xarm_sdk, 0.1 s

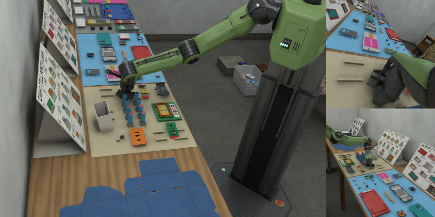R 392 -604 16, 8 -14 -99, -89 -45 0, 25, tips 16 19 107, 16 74 108, 7 44 74, -10 41 66. Base. Camera 1376 312 922, -67 -46 -59, -62 78 10
arm.set_servo_cartesian([391.9, -603.8, 15.5, -179.7, -9.3, -63.1])
arm.set_gripper_position(222)
arm.move_thumb(16.3, 19.0, 106.6)
arm.move_index(16.4, 74.3, 108.1)
arm.move_middle(6.5, 43.9, 73.9)
arm.move_ring(-9.7, 40.5, 65.9)
base.move(0.0, 0.0, 0.0)

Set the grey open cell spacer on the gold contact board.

arm.set_servo_cartesian([391.8, -603.8, 15.3, -179.6, -9.3, -63.1])
arm.set_gripper_position(89)
arm.move_thumb(16.5, 21.3, 106.3)
arm.move_index(16.9, 70.8, 106.6)
arm.move_middle(6.6, 44.0, 73.6)
arm.move_ring(-9.7, 40.1, 65.5)
